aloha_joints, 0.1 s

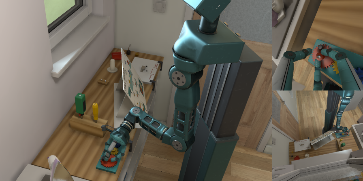R joints 51 -14 110 78 -96 84, 370 -44 853, 52 34 -78, -46 -66 -59, 29, tips 0 -27 152, 17 10 153, -18 11 153. Torso joints 704. Base. Camera 506 835 1927, -21 -77 -60, -97 22 6
[0.888, -0.240, 1.915, 1.360, -1.683, 1.461, 0.19, 0.000, -0.027, 0.152, 0.017, 0.010, 0.153, -0.018, 0.011, 0.153, 0.704, 0.000, 0.000, 0.000]

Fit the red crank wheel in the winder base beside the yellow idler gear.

[0.889, -0.240, 1.939, 1.363, -1.689, 1.485, 0.21, 0.000, -0.029, 0.152, 0.018, 0.010, 0.153, -0.019, 0.011, 0.153, 0.704, 0.000, 0.000, 0.000]
